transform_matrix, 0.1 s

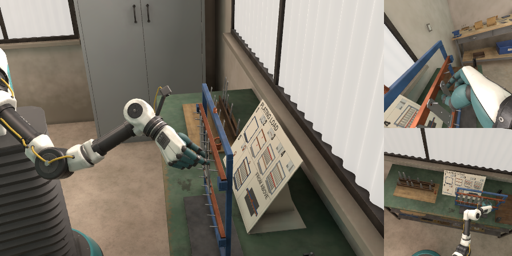R 566 -668 1095, 79 -24 -56, -28 -96 1, 9, tips 14 30 124, 15 63 125, 6 44 67, -10 42 59, -21 41 54. Base. Camera 229 -1470 1681, 31 81 -49, 93 -37 -3
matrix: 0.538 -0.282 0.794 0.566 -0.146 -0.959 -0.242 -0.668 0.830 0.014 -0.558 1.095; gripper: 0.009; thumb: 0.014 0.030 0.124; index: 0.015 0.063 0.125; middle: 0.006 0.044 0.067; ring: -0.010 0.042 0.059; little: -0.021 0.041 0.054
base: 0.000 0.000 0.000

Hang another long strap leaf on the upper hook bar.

matrix: 0.537 -0.283 0.795 0.569 -0.146 -0.959 -0.243 -0.668 0.831 0.015 -0.556 1.094; gripper: 0.000; thumb: 0.015 0.034 0.123; index: 0.016 0.059 0.124; ring: -0.010 0.041 0.060
